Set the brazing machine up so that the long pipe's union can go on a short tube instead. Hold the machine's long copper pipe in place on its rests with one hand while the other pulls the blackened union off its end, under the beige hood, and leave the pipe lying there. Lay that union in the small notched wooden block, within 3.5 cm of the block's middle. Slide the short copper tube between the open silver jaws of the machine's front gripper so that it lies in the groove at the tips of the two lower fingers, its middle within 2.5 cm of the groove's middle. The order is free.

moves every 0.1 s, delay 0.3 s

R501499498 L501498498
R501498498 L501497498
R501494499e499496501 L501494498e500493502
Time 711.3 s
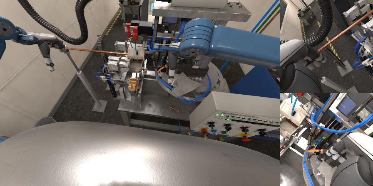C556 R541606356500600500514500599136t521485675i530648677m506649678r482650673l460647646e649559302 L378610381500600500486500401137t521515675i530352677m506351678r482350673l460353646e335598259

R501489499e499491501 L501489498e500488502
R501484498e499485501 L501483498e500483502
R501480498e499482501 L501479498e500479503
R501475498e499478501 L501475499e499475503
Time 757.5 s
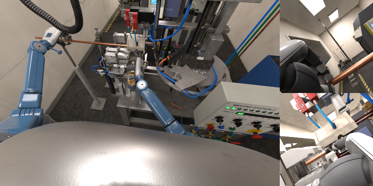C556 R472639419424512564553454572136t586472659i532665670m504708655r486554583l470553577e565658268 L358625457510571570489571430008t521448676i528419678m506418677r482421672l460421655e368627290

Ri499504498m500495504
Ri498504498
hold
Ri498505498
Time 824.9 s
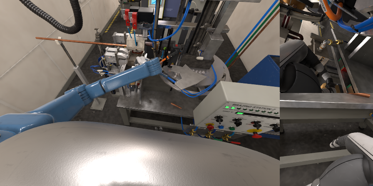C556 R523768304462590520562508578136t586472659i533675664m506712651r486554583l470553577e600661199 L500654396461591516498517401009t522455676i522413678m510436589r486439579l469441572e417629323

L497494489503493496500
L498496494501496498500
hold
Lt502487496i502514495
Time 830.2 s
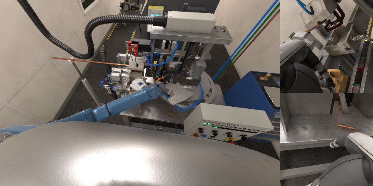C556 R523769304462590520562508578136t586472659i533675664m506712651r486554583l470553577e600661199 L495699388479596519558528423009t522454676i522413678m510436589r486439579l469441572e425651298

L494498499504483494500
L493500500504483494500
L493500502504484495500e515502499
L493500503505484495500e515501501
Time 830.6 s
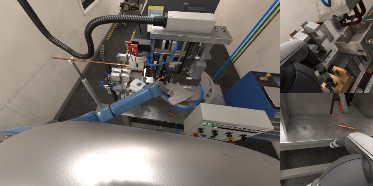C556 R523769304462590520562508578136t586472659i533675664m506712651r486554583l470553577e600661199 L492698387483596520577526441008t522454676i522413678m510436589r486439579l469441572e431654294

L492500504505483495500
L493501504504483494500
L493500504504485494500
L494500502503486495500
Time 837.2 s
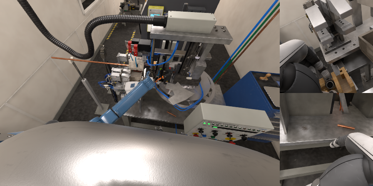C556 R523768304462590520562508578136t586472659i533675664m506712651r486554583l470553577e600661199 L484705391500597523599504484021t522463677i522404679m509438605r486443594l470444584e438657288

L502486483512500499500
L505489476514500498500
L507491469514500498500e486509472
L507494471512500498500e488507476
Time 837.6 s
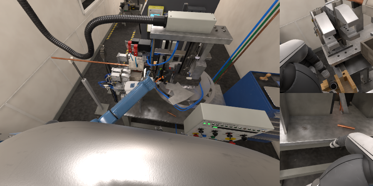C556 R523768304462590520562509578136t586472659i533675664m506712651r486554583l470553577e600660199 L485699388502595532599503485021t522463677i522404679m509438605r486443594l469445585e435660282

L505496478509500499500e492505482
L503499488505500499500e497503490
hold
hold
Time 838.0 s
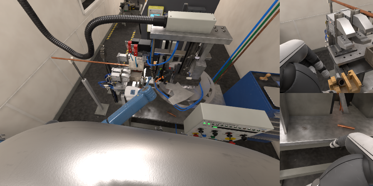C556 R523768304462590520562508578136t586472659i533675664m506712651r486554583l470553577e601661199 L488695378504587549599504485021t522463677i522404679m509438605r486443594l469445585e430663272

hold
hold
Lt500504501i499494501
Lt499519503i498478503
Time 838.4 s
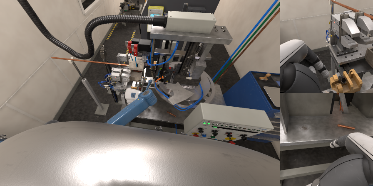C556 R523768304462590520562509578136t586472659i533675664m506712651r486554583l470553577e600661199 L488695376505586551599504485021t522463677i522404679m509438605r486443594l469445585e430663271

Lt500536502i499461500
Lt501540499i501460497
Lt501532496i502473495
Lt500518496i501487497
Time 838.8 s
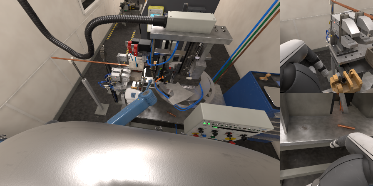C556 R523768304462590520562508578136t586472659i533675664m506712651r486554583l470553577e600661199 L488695376505586551599504485042t521476679i520387681m509438605r486443594l469445585e430663271

Li500496499
hold
Lt500495501i500502500
L501499498501501500500t500491501i500505501
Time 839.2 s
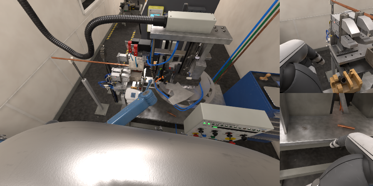C556 R523768304462590520562508578136t586472659i533675664m506712651r486554583l470553577e600661199 L488695376505586551599504485099t522515676i522351676m509438605r486443594l469445585e430663271

L502500498500504500500t500489501i500507501
L503501496499508500500t500490500i500508501
L505501495499511501500t500490500i500509501
L508501493499514501500t499490500i499510500
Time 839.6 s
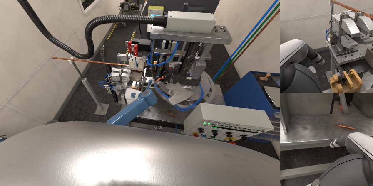C556 R523768304462590520562508578136t586472659i533675664m506712651r486554583l470553577e600661199 L489695376505585552599504484090t522508676i522356677m509438605r486443594l469445585e429663270

L509502492499516501500t499489500i499510500e476497500
L510502491499518500500t500489500i500510500
L511502490499519500500t500489500i500510500
L512502489499519500500t500490499i500510500
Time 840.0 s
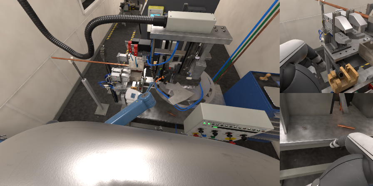C556 R523768304462590520562508578136t586472659i533675664m506712651r486554583l470553577e601661199 L492696374512587548594505467070t521495677i521369678m509438605r486443594l469445585e421663270

L513503489499519501500t500491494i500510499
L514502489499519501500t500491487i500510493e476492505
L514502489499518501500t501493487i501511487e477492507
L515503488499518500500t500498493i501509483e479492506
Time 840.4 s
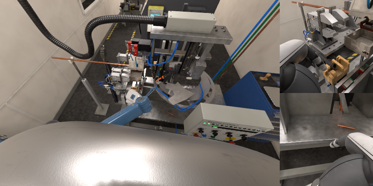C556 R523768304462590520562508578136t586472659i533675664m506712651r486554583l470553577e601661199 L498698370523588542582505443050t521481676i521382678m509438605r486443594l469445585e412661269

L516504487498519500500t501497493i502509486
L518503487498519500500t502494492i502508493
L519503486498519500500i501504498
L520504486499519500500i500503500
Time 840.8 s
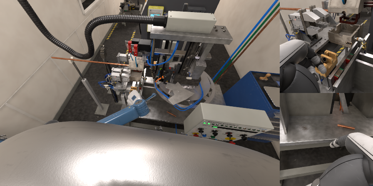C556 R523768304462590520562508578136t586472659i533675664m506712651r486554583l470553577e601661199 L505700365531589533564506424034t522472662i522397661m509438605r486443594l469445585e403658271

L521505485499519500500t500499499i500502500e487491512
L522505485498519500500t500498500e489490514
L522506485498519500500t500497500e491491514
L523506485498519499500t500498500i500501500e493492514
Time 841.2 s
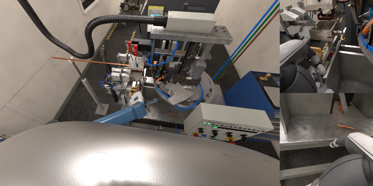C556 R523768304462590520562508578136t586472659i533675664m506712651r486554583l470553577e601661199 L514702359537590522541505409024t524466655i524404657m509438605r486443594l469445585e398655275

L523507485498518499500t501495499i501504499m500500498r500500498l501500499e495492515
L524507485498518499500t500498500i500501500m499500500r499500500l501500500
L524508484498519499500i500499500r500500501
L524509484498519498500m500500501r500500501
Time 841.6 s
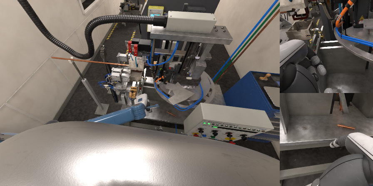C556 R523768304462590520562508578136t586472659i533675664m506712651r486554583l470553577e601660199 L523705352541591509516503401021t524464654i524405657m509438605r486443594l469445585e396652280

L524510485498519498500
L523510485499518498500e503490522
L523511485499518498500e505490524
L522512485499519499500
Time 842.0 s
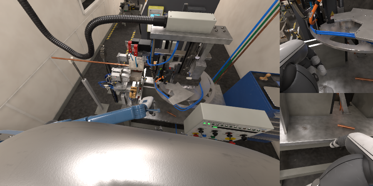C556 R523768304462590520562508578136t586472659i533675664m506712651r486554583l470553577e601661199 L534710346542591496489500401019t524462655i524405656m509438605r486443594l470445585e396649287

L521512486499518499500
L517510488499516499500
L514509489499514498500
L510506493500510499500
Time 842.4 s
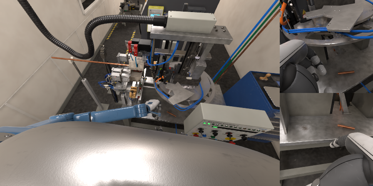C556 R523768304462590520562508578136t586472659i533675664m506712651r486554583l470553577e601661199 L543715339539590484463500407019t524462655i524405656m509438605r486443594l470445585e399645296

L506504495500506499500
L503500497500503499500
hold
hold
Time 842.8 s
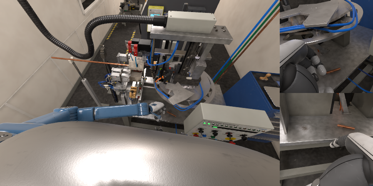C556 R523768304462590520562508578136t586472659i533675664m506712651r486554583l470553577e600660199 L549719335537590477447500415019t524462655i524405656m509438605r486443594l470445585e402642302

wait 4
L501500499
hold
hold
hold
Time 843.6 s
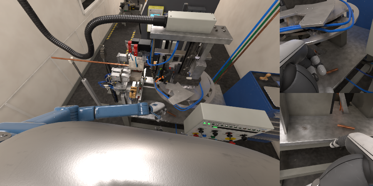C556 R523768304462590520562508578136t586472659i533675664m506712651r486554583l470553577e601661199 L549719334537590476446500416019t524462655i524405656m509438605r486443594l470445585e402642302

R500500499
R500503499e500504501 L500503499e501501504
R500508499e500510501 L500508499e501506504
R499514499e500515501 L499513499e500513503
R499518500e500519502 L499517499e500518501
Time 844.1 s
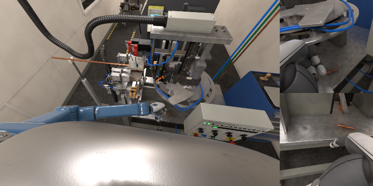C556 R523768304462590520562508578136t586472659i533675664m506712651r486554583l470553577e601661199 L549719334537590476446500416019t524462655i524405656m509438605r486443594l470445585e402642303

R500522500e499522502 L500522499e501521500
R500526499e497523502 L500527499e503523499
R500524499e498522501 L500524499e502522500
R500520499e499522501 L500520499e501521501
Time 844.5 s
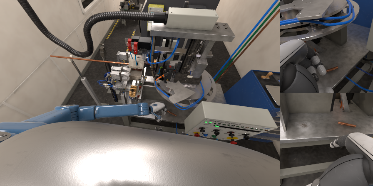C556 R523769304462590520562508578136t586472659i533675664m506712651r486554583l470553577e600662199 L549720334537590476446500416019t524462655i524405656m509438605r486443594l470445585e402643303

R500521499e500522501 L499520499e501521501
R500521499e500522501 L499520499e500521501
R499520500e500522501 L499521499e501521501
R499520499e500522501 L500521500e501521501
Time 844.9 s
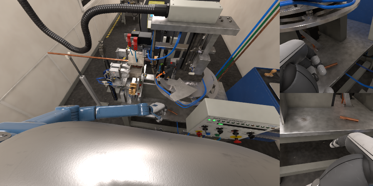C556 R523770304462590520562508578136t586472659i533675664m506712651r486554583l470553577e600662199 L549721334537590476445500416019t524462655i524405656m509438605r486443594l470445585e403643303

R500522499e499522501 L500522499e501522500
R500521499e500522501 L500520499e501521501
R500521499e500522501 L500520499e501521501
R500519500e501522501 L500519499e501521501
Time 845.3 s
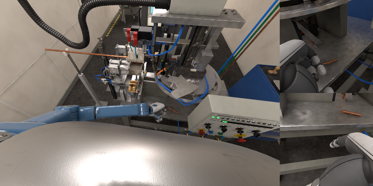C556 R523770304462590520562508578136t586472659i533675664m506712651r486554583l470553577e600661199 L549721334537590476445500416019t524462655i524405656m509438605r486443594l470445585e403642303

R500520500e500522501 L500520499e501521501
R500520500e500522501 L499520500e501521501
R500521499e500522501 L499520500e500521501
R500521499e500522501 L500521499e501521501
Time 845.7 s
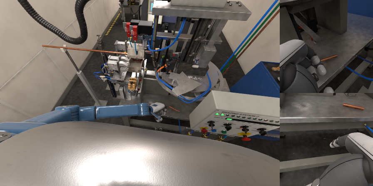C556 R523770304462590520562508578136t586472659i533675664m506712651r486554583l470553577e600662199 L550721334537590476446500416019t524462655i524405656m509438605r486443594l470445585e403643303

R500521499e500522501 L500521499e501521501
R499521499e500522501 L500521499e501521501
R499520499e500522501 L499520499e500521501
R500520500e500522501 L500520499e501521500
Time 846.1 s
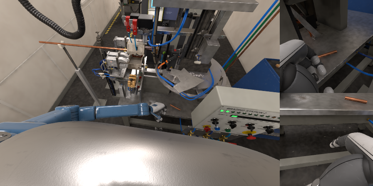C556 R523770304462590520562508578136t586472659i533675664m506712651r486554583l470553577e600662199 L549721334537590476446500416019t524462655i524405656m509438605r486443594l470445585e403643303

R500519500e501521501 L500519499e501521501
R500516499e502521501 L500515499e500520502
R500510499e503516500 L499510500e499515503
R500505499e501509500 L500504500e500507502
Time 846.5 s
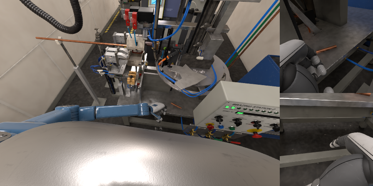C556 R523770304462590520562508578136t586472659i533675664m506712651r486554583l470553577e600662199 L549721334537590476446500416019t524462655i524405656m509438605r486443594l470445585e403643303

hold
L500500499
hold
hold
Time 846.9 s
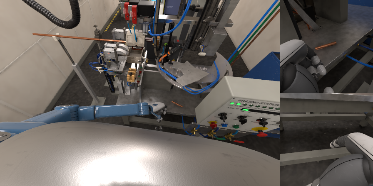C556 R523768304462590520562509578136t586472659i533675664m506712651r486554583l470553577e601660199 L549719334537590476446500416019t524462655i524405656m509438605r486443594l470445585e402641303

L500499500
L503500503
L507501509
L513502517501500501500
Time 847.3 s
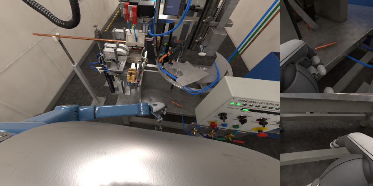C556 R523768304462590520562508578136t586472659i533675664m506712651r486554583l470553577e601661199 L549719334537590476446500416019t524462655i524405656m509438605r486443594l470445585e402642303

L518503524
L523504530501500502500
L526505536502499502500e537493521
L528505539502499502500e540492521
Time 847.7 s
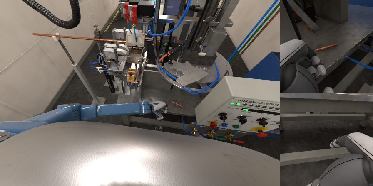C556 R523768304462590520562508578136t586472659i533675664m506712651r486554583l470553577e601661199 L553720340536590476445500416019t524462655i524405656m509438605r486443594l470445585e409641307

L529505539502499502500e542492519
L528505538502499502500e542492517
L527505536e542491514
L524505533503499501500e539492510
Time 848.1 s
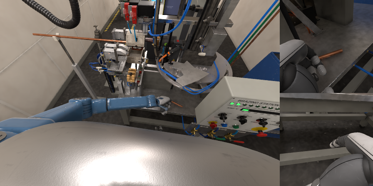C556 R523768304462590520562508578136t586472659i533675664m506712651r486554583l470553577e600661199 L564723355534591477445499416019t524462655i524405656m509438605r486443594l470445585e425638316

L521505529e536492507
L515505522e530495504
R499499500 L511504516e523496502
L506504509
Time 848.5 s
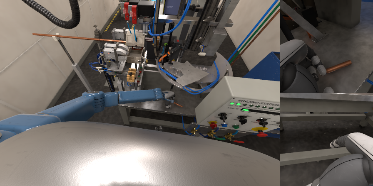C556 R523768304462590520562508578136t586472659i533675664m506712651r486554583l470553577e600660199 L575726370532592478446499416019t524462655i524405656m509438605r486443594l470445585e441633322

L504502505501499500500
hold
hold
hold
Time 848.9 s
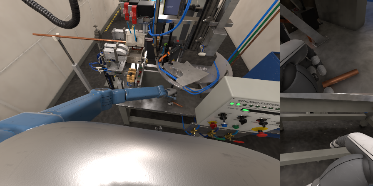C556 R523768304462590520562509578136t586472659i533675664m506712651r486554583l470553577e600661199 L580728377532593479446499416019t524462655i524405656m509438605r486443594l470445585e448631323

hold
hold
hold
hold
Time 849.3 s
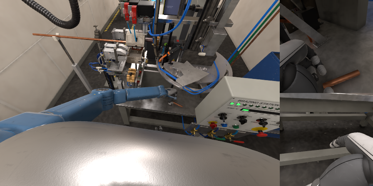C556 R523768304462590520562509578136t586472659i533675664m506712651r486554583l470553577e600661199 L580729377532593480446500416019t524462655i524405656m509438605r486443594l470445585e449632323

L498499499
hold
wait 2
L500502500
L501506501
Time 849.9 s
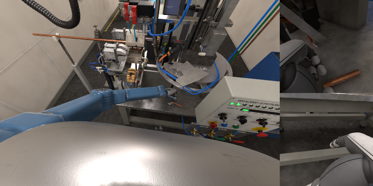C556 R523768304462590520562508578136t586472659i533675664m506712651r486554583l470553577e600661199 L580729377532593480446500416019t524462655i524405656m509438605r486443594l470445585e448632323

L502512503
L502515504
L500516503
L500513501501500500500
L499509500
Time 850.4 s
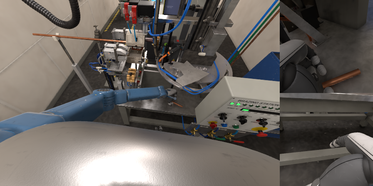C556 R523768304462590520562508578136t586472659i533675664m506712651r486554583l470553577e600661199 L581733378532593479446500416019t524462655i524405656m509438605r486443594l470445585e453632322

L499505499
hold
L499502499500500500500
hold
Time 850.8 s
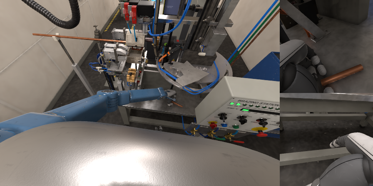C556 R523768304462590520562508578136t586472659i533675664m506712651r486554583l470553577e600661199 L581738379532593480446500416019t524462654i524405656m509438605r486443594l470445585e456632321

Lt500499501
Lt500498501i499501501
L499501498t500495501i500504501
L499500498
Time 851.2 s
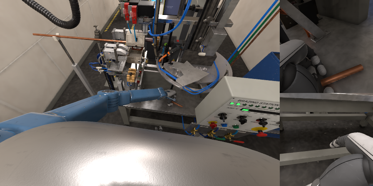C556 R523768304462590520562508578136t586472659i533675664m506712651r486554583l470553577e600661199 L581738379532593480446500416018t524462654i524406656m509438605r486443594l470445585e456632321

Lt500497500i501505500
Lt500498500i501505500
hold
Lt500498500i500505500
Lt500497500i500505500
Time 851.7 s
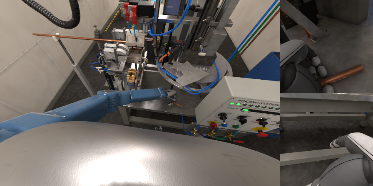C556 R523768304462590520562509578136t586472659i533675664m506712651r486554583l470553577e600661199 L581738379532593480446500416011t525457654i525411656m509438605r486443594l470445585e456632321

Li500505500
Lt499497500i500505500
Lt499496500i500505500
Lt499500500i500501500
